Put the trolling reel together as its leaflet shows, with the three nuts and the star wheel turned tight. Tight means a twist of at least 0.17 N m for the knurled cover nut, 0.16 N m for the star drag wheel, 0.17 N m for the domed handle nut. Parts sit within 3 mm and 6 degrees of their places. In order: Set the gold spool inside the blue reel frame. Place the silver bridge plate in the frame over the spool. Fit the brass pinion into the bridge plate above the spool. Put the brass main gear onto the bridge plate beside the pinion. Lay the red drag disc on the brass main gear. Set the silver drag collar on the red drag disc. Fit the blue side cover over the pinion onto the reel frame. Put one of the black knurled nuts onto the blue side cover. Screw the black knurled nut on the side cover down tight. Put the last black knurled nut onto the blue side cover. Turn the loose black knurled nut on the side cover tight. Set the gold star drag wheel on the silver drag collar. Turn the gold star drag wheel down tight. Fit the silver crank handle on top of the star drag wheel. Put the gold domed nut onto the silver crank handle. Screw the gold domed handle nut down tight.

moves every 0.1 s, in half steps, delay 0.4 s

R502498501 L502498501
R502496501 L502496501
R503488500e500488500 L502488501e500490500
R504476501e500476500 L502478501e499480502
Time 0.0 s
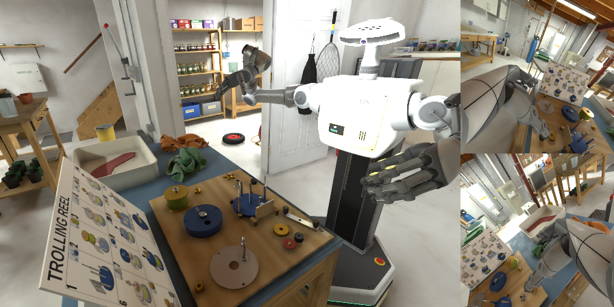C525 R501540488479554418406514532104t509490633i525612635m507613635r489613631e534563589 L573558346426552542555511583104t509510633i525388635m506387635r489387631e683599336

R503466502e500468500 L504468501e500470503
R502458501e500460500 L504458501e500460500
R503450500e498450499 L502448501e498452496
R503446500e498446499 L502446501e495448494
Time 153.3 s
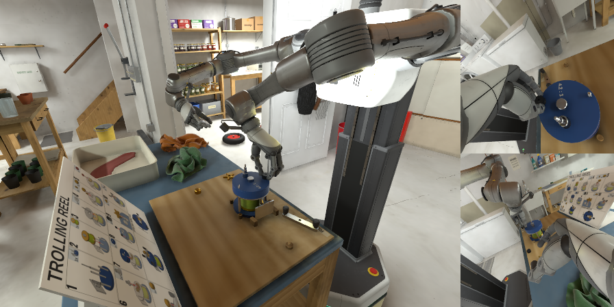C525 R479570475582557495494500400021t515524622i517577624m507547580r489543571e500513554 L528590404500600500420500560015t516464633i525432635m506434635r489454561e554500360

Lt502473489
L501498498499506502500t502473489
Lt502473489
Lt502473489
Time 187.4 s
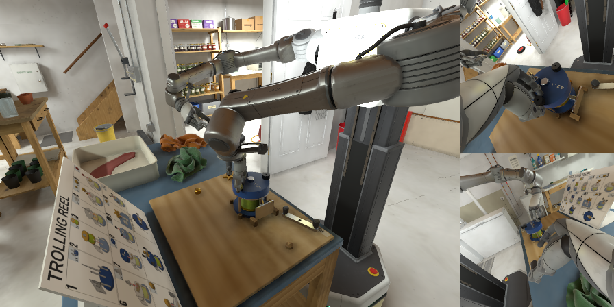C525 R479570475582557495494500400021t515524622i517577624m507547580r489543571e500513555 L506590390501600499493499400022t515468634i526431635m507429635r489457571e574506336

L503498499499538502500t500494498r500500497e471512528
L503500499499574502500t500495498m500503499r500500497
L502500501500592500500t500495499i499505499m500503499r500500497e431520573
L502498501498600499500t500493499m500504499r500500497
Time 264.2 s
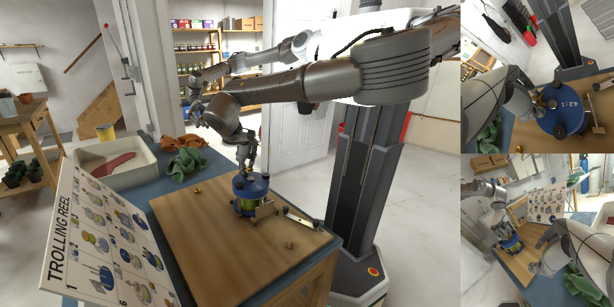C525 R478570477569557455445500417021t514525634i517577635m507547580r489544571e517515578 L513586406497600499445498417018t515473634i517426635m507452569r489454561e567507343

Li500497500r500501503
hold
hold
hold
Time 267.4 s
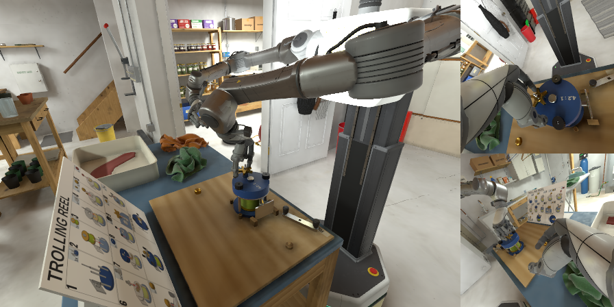C525 R478569477569557455445500417021t514525634i517577635m507547580r489544571e517515578 L511585403496600494447493416041t512488634i515408635m507453580r489456571e566505344

L467498482i501506500e477504524
L463498498500498500500i500506500e471508532
L463498513i500506500
L472498526
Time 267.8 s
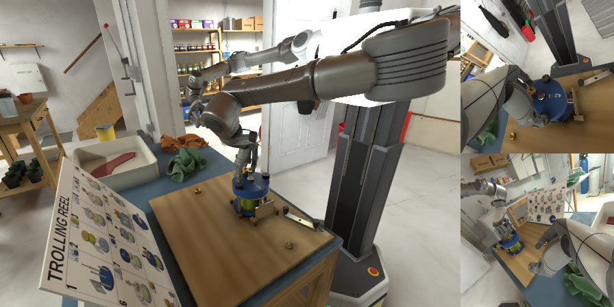C525 R478569477569557455445500417021t514525634i517577635m507547580r489544571e517515578 L511586395497600494448493415043t512488634i516405635m507453580r489456571e569505340

L484498537
L500498540i499499500
L515500538
L528500529500498500500i498496500
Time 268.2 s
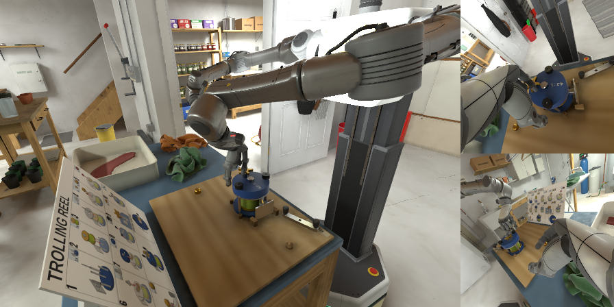C525 R478569477569557455445500417021t514525634i517577635m507547580r489544571e517514578 L503586393497600494448494415040t512488634i517412635m507453580r489456571e564506346

L539500521i498494501e508494488
L544498506i499493501
L544498492
L536498476500498500500i501496500
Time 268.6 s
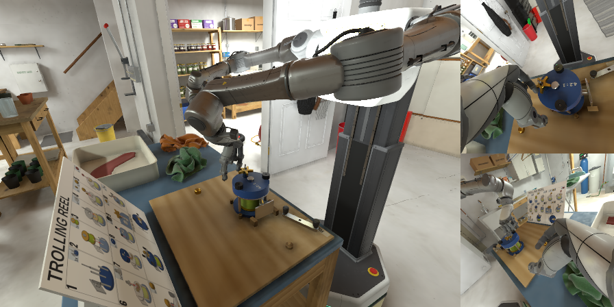C525 R478570477569557455445500417021t514525634i517577635m507547580r489544571e517514578 L502586402497600494448493415038t512488634i517416635m507453580r489456571e562507350

L526498464
L513500460i502500499
L498500459i502502500
L482498464i501504500
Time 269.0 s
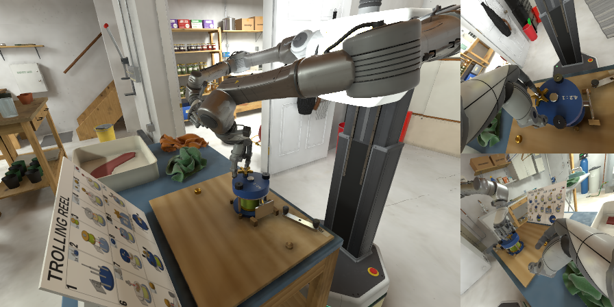C525 R478570477569557455445500417021t514525634i517577635m507547580r489544571e517515578 L510586404497600494449493414041t512488634i515409636m507453580r489456571e565505344

L471498473i501505500
L464498487500498500500i500507500e476504526
L463498502i500507500e467502535
L466498519
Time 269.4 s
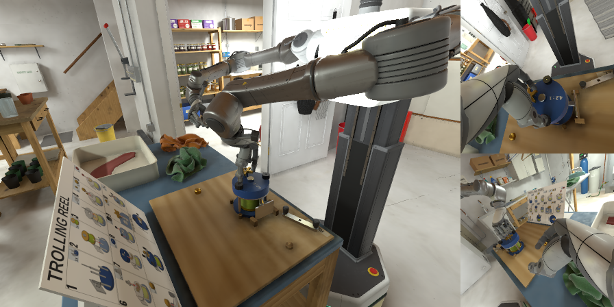C525 R478569477569557455445500417021t514525634i517577635m507547580r489544571e517515578 L512586396497600494450493414043t512488634i516405635m507453580r489456571e570505340

L473498532i499503500
L491498538499498502500
L505498540i498498500
L520498536
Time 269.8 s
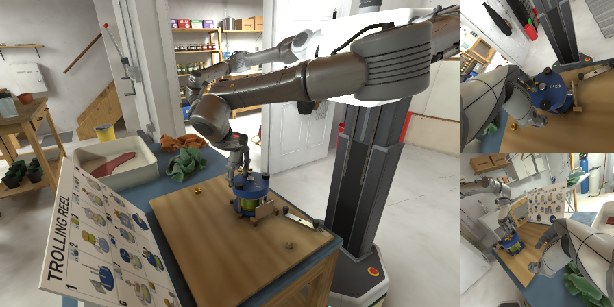C525 R478569477569557455445500417021t514525634i517577635m507547580r489544571e517515578 L505586392498600494450494413040t512488634i517411635m507453580r489456571e566506344

L531500528i499495500
L537500516i499494500e508492488
L533498505i500493500e511494486
L526498497i500494500e511498487
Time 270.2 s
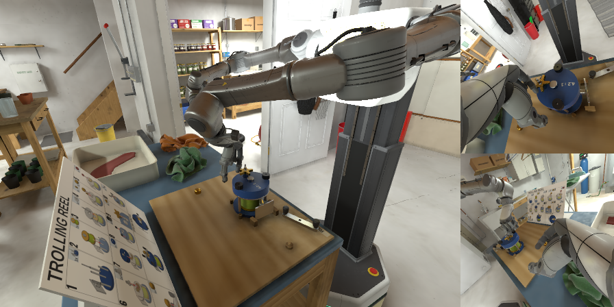C525 R478570477569557455445500417021t514525634i517577635m507547580r489544571e517514578 L502586401497600493451493413038t512488634i516416635m507453580r489456571e562506349

L521498494t500499500i501501500e509504491
L513500502504498497500t501496500i501508500e503508499
L508502511508498497500t501492500i501512500
L505502513509500495500t502490500i501511500
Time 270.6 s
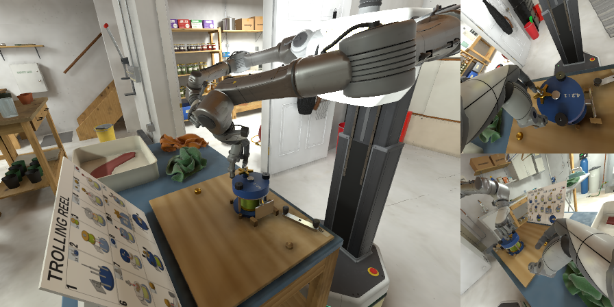C525 R478570477569557455445500417021t514525634i517577635m507547580r489544571e517515578 L507586404497600493451493413040t512488634i515411635m507453580r489456571e564505346

L505502513509502495500i500505500
L503500508t499504500i500501500
Lt500499500i501506499m500500499r500500499
Lt500502500i500501500m500500501r500500501
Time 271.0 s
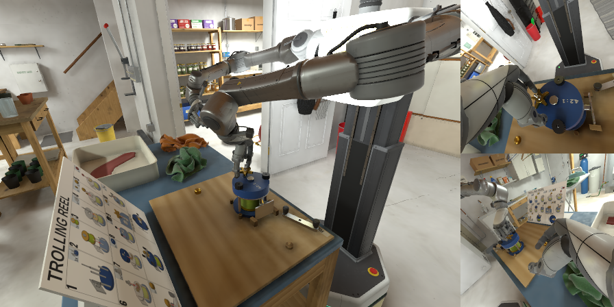C525 R478569477569557455445500417021t514525634i517577635m507547580r489544571e517514578 L510586405498600496452496412034t513484634i516416635m507453580r489456571e566506344

Lt501496500i500501500
Lt500498500i500500501m500500501r500500501
L504500500500494500500t501492499i501507499m500500499r500500498
L504500500500490500500t500499500i500502500m499500500r500500499
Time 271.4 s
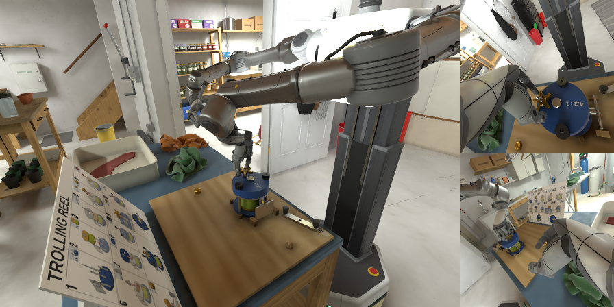C525 R478570477569557455445500417021t514525634i517577635m507547580r489544571e517515578 L510587407501600500451500413028t513481634i516422635m507453580r489456571e565508345

L503498499500492500500t500497500i499503500
Lt500498501i499502501m500500501r500500501
L503498499500512500500i500504500
L504498500499528502500t500496500i500506500
